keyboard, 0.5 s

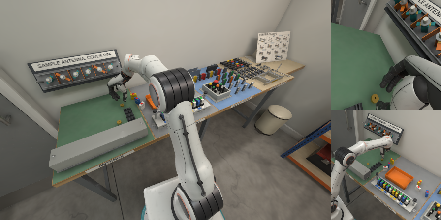R -305 536 644, -1 100 1, -95 -1 32, 34, tips 21 39 176, 34 94 178, 9 94 178, -14 57 94, -30 55 85. Base. Camera 611, 0 71 70, 100 0 0

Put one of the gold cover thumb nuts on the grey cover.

> d1 f24 w11 q2
